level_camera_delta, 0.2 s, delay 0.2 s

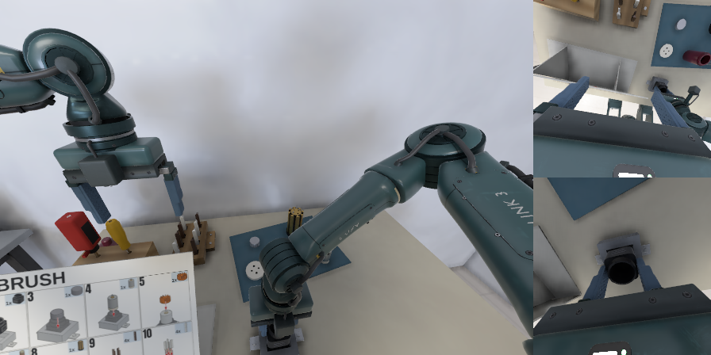R 23 461 174, -1 100 0, 99 1 15, 49. L -214 199 236, 0 100 0, 99 0 15, 110. Base. Head -9 29. Camera 530, 0 49 87, 100 0 0

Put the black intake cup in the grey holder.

R500520501500500500494 L500500500 B500500500
